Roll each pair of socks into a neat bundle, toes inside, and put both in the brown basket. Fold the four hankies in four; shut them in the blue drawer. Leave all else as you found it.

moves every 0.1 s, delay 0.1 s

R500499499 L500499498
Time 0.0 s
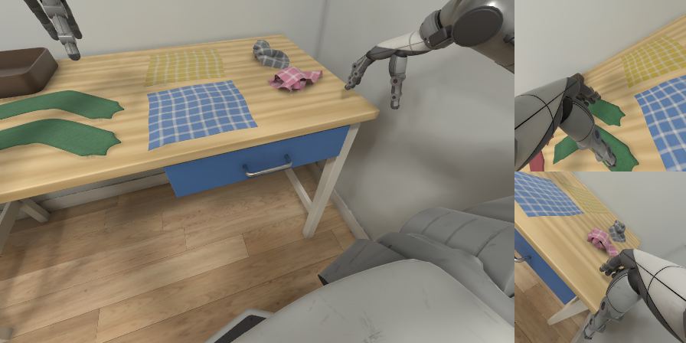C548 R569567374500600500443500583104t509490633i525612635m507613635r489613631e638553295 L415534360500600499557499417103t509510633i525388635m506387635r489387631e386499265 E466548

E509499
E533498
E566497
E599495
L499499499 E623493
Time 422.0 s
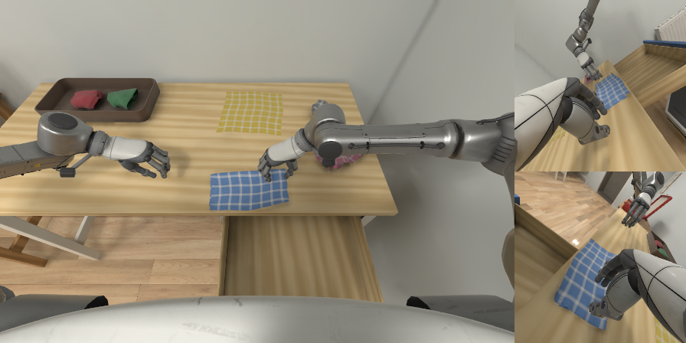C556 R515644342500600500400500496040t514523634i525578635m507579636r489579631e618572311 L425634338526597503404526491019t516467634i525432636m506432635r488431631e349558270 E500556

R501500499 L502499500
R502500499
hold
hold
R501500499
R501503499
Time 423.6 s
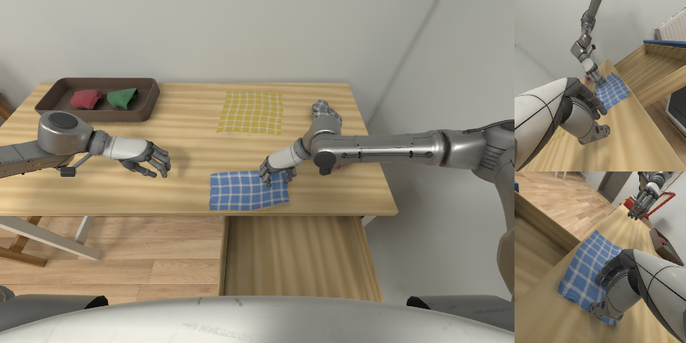C556 R516654343500600500400500496040t514523634i525578635m507579636r489579631e616577311 L425634338526597503404526491019t516467634i525432636m506432635r488431631e349558270 E500556

hold
R501500499
hold
R501501498
hold
R501500499
R501500499
R501501499
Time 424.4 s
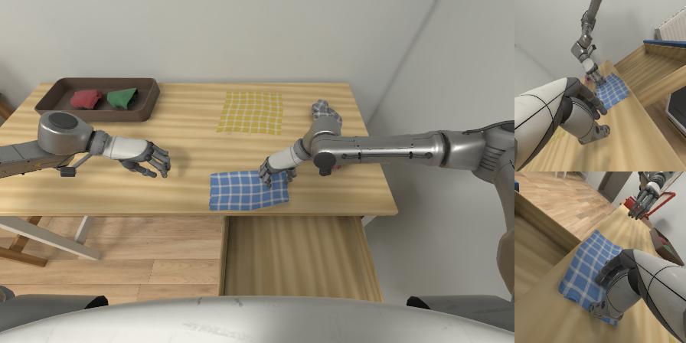C556 R516655343500600500400500496040t514523634i525578635m507579636r489579631e616577311 L425634338526597503404526491019t516467634i525432636m506432635r488431631e349558270 E500556

hold
hold
R500500499
hold
R501501499
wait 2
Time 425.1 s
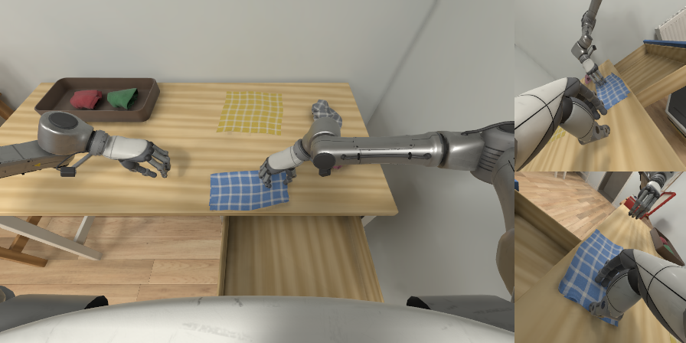C556 R516656343500600500400500496040t514523634i525578635m507579636r489579631e616578311 L426634338526597503404526491019t516467634i525432636m506432635r488431631e349558270 E500556

hold
Rt500502500i500498500m500498500r500499500
R500500499t501506500i500495500m500495500r500495500
R499501499m500495500
R498501499t501505500i500495500m500495500r500495500
Rt501505500i500495500m500495500r500495500
R499501499i500495500m500495500r500495500
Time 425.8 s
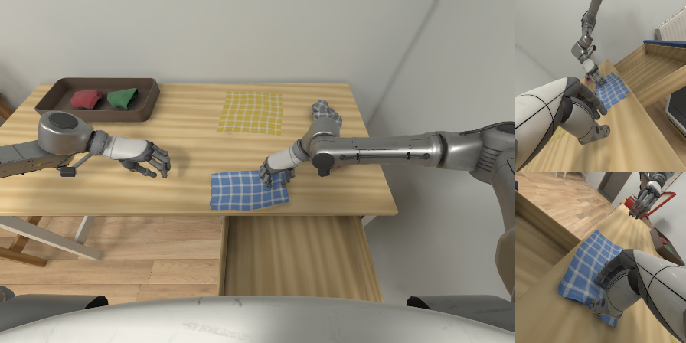C556 R515656343500600500400500496029t515528634i525573635m507573635r489574631e615578311 L425634338526597503404526491019t516467634i525432636m506432635r488431631e349558270 E500556

R499502499t501505500i500495500m500495500r500495500
R498502499t501505500i500495500m500494500r500495500
Rt501505500i500494500m500494500r500495500
R499501498t501506500i500494500m500494500r500495500
R499501498t501506500i500494500m500494500r500495500
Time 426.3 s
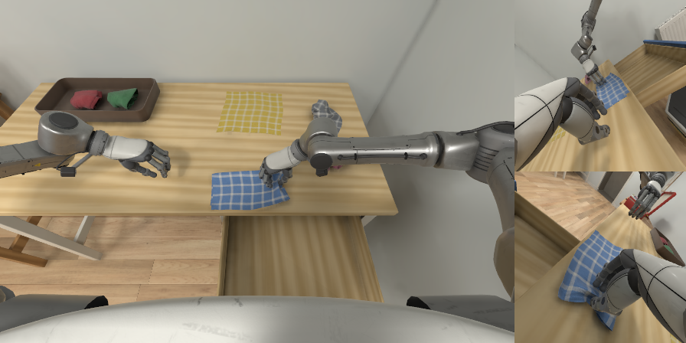C556 R514655344500600500400500496016t516533635i525565636m507565636r489566631e614578312 L426634338526597503404526491019t516467634i525432636m506432635r488431631e349558270 E500556

R499501499t501506500i500494500m500494500r500495500 L501499499
R499502499t501507500i499493500m500494500r500495500
R498501499t501507499i499493499m500494499r500495500
Rt501508499i500492498m500494499r500495500
R499502499t500503499i500495499m500497500r500495500
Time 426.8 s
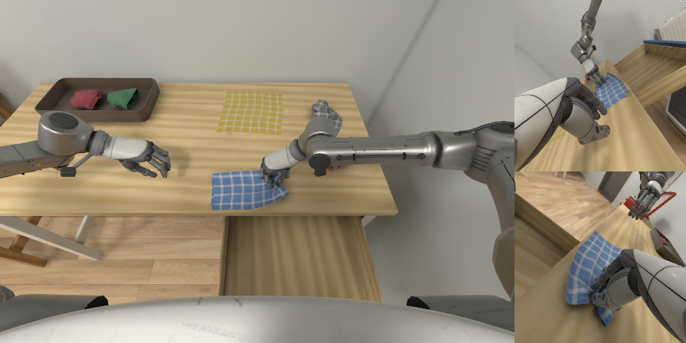C556 R512655343500600500400500496000t517540635i525556636m507556635r489558631e614579312 L425634338526597503404526491019t516467634i525432636m506432635r488431631e349558270 E500556

Rt501508498i499496499m500499500r500494500
R501501499t502515495i498493497m499497498
Rt502519494i497491497m499496498
Rt502518494
Rt502518494m500496498
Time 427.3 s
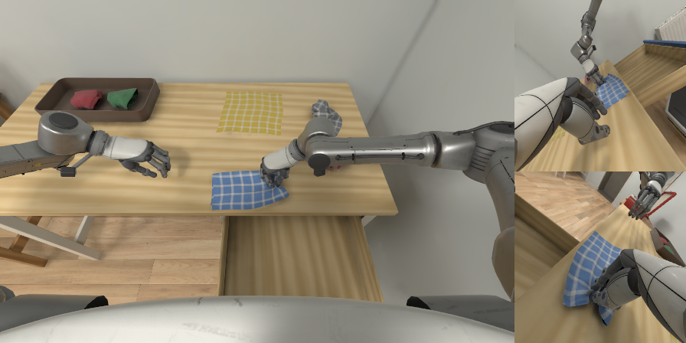C556 R512655343500600500400500496000t517541635i525555636m506554635r489551631e614579312 L425634338526597503404526491019t516467634i525432636m506432635r488431631e349558270 E500556

Rt502518494
Rt502518494m500496498
Rt502518494i498490496
Rt502518494
R501499499t502518494
R499498499t502518494
R497496499t502517494
R495492498t502517494
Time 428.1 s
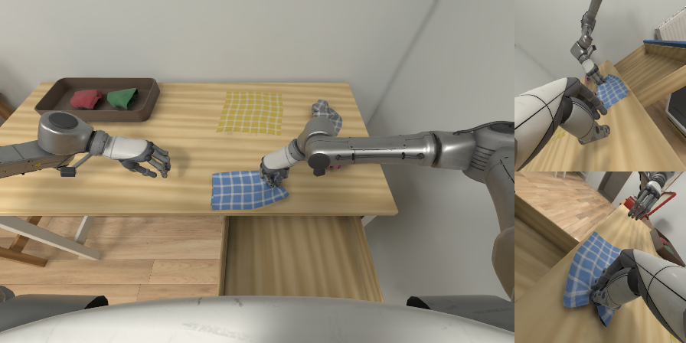C556 R512655343500600500400500496000t517541635i525555636m506554635r489551631e613579312 L425634338526597503404526491019t516467634i525432636m506432635r488431631e349558270 E500556

R494488498t502517494
R493487499t502517494
R493487499t502517494
R495489499t502517494
R497492499t502517494
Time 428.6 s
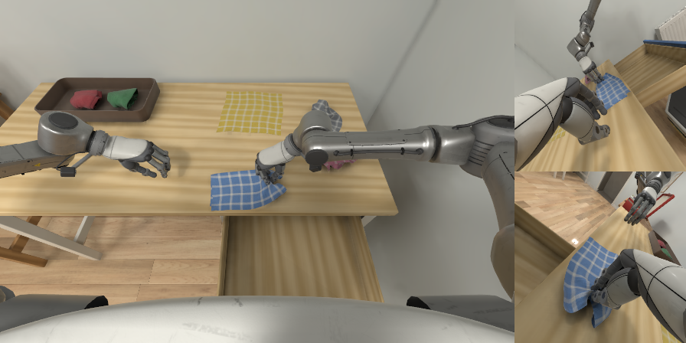C556 R508649343500600500400500496000t517541635i525555636m506553635r489551631e612577314 L426634338526597503404526491019t516467634i525432636m506432635r488431631e349558270 E500556

Rt502517494
Rt502517494
Rt502517494
Rt502517494
R500499499t502517494
R498496498500500499500t502517494
R496494498500500498500t502517494
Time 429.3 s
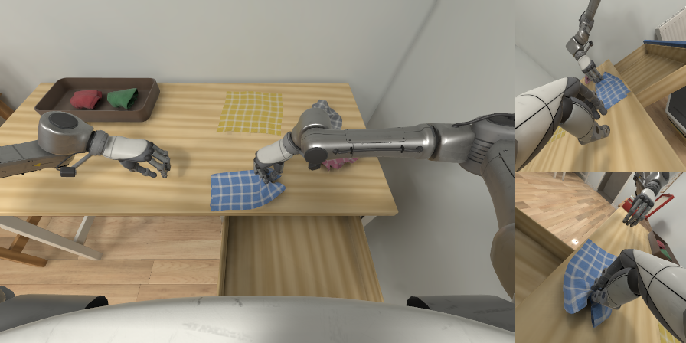C556 R507647343501600500400501496000t517541635i525555636m506553635r489551631e611576315 L426634338526597503404526491019t516467634i525432636m506432635r488431631e349558270 E500556

R492491498500499496500t502517494
R489489498500499495500t502517494
R487489497500499494500t502517494
R487491497500499493500t502517494
R485492497501499493500t502517494
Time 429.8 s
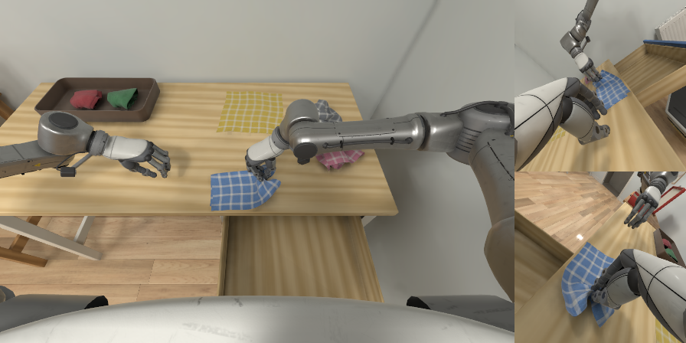C556 R501643342511599500401511495000t517541635i525555636m506553635r489551631e603573321 L426634338526597503404526491019t516467634i525432636m506432635r488431631e349558270 E500556

R484494498501499493500t502517494
R484495498501499492500t502517494
R484496497500500492500t502517494
R483497497500500492500t502517494
R483498498501499492500t502517494
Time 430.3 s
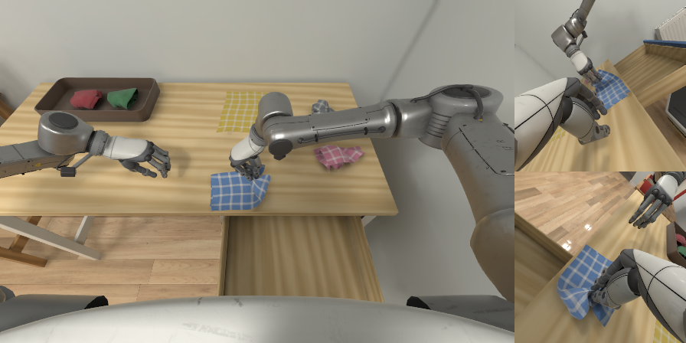C556 R493640341526597501404526494000t517541635i525555636m506553635r489551631e589570329 L426634338526597503404526491019t516467634i525432636m506432635r488431631e350558270 E500556

R483499497501498492500t502517494
R483501497501498491500t502517494
R484503497501499490500t502517494
R484504497501499491500t502517494
R485505498501498491500t502517494
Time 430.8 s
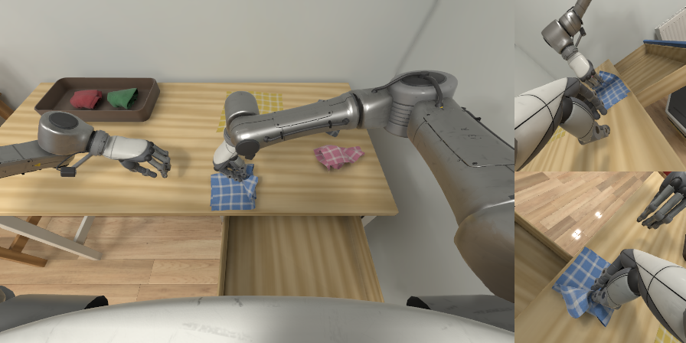C556 R484642341542591503410542492000t517541635i525555636m506553635r489551631e571567334 L426634338526597503404526491019t516467634i525432636m506432635r488431631e350558270 E500556

R486507498502498490500t502517494
R486508497502498491500t502517494
R486509497501499493500t502517494
R487510498501499494500t502517494
R489510498501499494500t502517494
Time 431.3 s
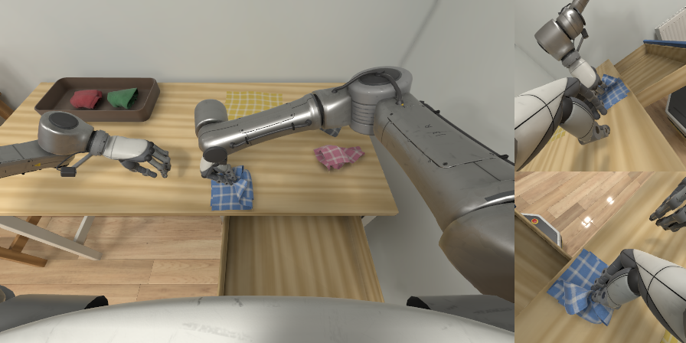C556 R477647340556583506418556490000t517541635i525555636m506553635r489551631e553567334 L426634338526597503404526491019t516467634i525432636m506432635r488431631e350558270 E500556

R492508498501499495500t502517494
R494506498501499496500t502517494
R498503498t502517494
Rt502517494
Rt502517494
